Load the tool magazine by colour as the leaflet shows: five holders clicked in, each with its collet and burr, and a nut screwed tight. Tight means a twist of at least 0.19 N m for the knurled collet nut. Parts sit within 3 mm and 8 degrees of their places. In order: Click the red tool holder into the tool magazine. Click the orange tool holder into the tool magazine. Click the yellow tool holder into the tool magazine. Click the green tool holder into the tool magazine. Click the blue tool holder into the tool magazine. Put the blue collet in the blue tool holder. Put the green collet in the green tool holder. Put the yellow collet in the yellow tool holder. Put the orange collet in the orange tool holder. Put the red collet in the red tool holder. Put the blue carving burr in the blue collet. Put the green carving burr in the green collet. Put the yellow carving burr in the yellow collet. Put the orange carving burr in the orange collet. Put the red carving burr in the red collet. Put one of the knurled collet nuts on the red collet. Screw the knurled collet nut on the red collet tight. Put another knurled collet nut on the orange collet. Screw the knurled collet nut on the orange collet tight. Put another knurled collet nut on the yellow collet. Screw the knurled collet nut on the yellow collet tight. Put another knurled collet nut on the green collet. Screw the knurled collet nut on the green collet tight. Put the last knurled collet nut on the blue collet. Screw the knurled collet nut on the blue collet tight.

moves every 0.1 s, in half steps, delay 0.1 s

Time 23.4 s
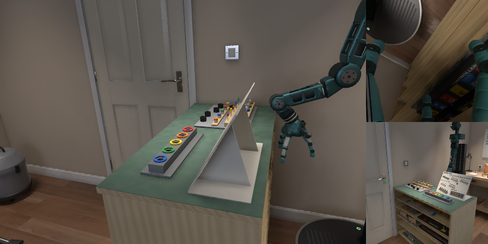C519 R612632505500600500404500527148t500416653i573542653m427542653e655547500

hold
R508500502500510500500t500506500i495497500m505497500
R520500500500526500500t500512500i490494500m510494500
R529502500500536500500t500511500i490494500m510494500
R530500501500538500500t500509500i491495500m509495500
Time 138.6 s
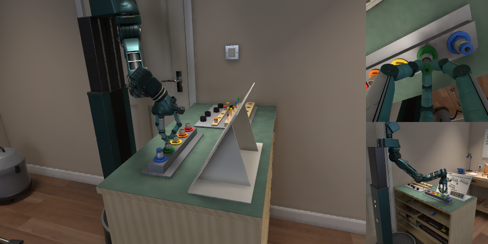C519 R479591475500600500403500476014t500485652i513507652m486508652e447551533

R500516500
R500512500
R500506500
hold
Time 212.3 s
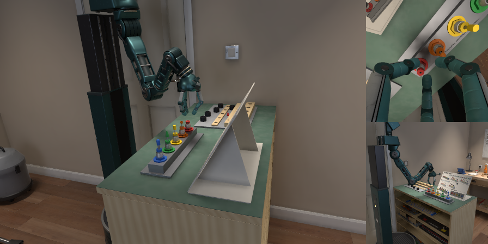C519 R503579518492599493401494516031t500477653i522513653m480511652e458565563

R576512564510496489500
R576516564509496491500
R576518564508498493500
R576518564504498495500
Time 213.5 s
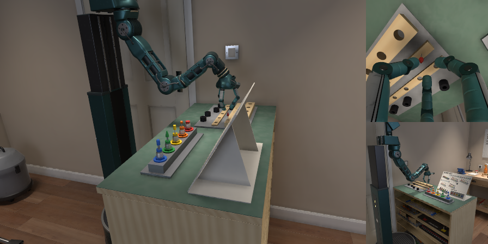C519 R550589557500600500400499509032t500476652i521512653m479512652e477561579

hold
R500500500
hold
R498502499t500502500i497498500m502499500
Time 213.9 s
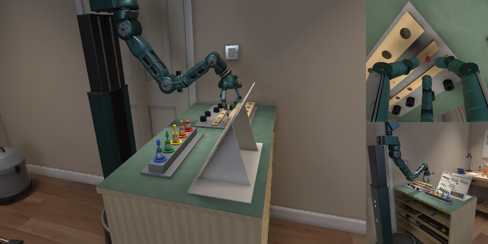C519 R552589559500600499400500508032t500476652i521512653m479512652e479560580

R497518501t500505500i495497500m504498500
R496534500503500499500m504498500
R496542500t500505500i495497499m504498500
R498538499t500505500i495497499m504498500
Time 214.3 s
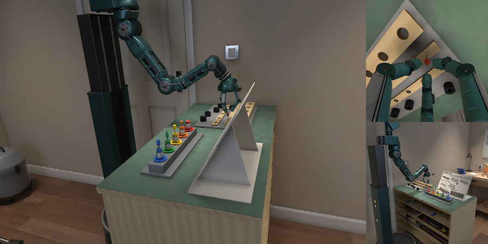C519 R551594559500600501400500508023t500480652i517510653m482510652e477561581

R498530499t500505500i495497500m504498500
R500518500t500505500i496498500m504497500
R500508500t500505500i496498500m504497500
Rt500505500i495497500m505497500
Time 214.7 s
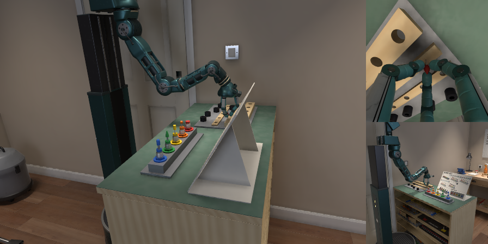C519 R551599559500600501400500508011t500486652i511507653m487508653e475563581

Rt500499500i499500500m505497500
Rt500503498i496498497m504498497
Rt500509495i490494493m510494493
Rt500511495i488493493m511494493
hold
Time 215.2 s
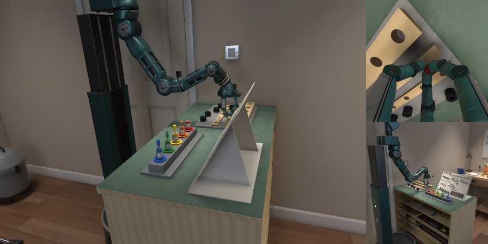C519 R551599559500600501400500508008t500488652i510506652m489506652e475563581

Rt500509496
hold
hold
R500484500
R500466500
